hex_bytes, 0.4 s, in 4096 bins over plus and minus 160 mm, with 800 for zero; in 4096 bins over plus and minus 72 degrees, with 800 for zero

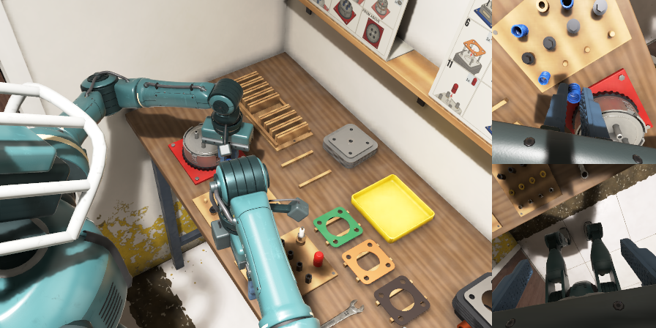R -9 759 454, 0 100 0, 32 0 -95, 110. L -46 954 847, 0 100 2, -97 -1 25, 16. Base. Camera 1047, 0 75 66, 100 0 0

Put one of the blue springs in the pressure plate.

8008008008008008000005C1B3571A800800800FF8800800800
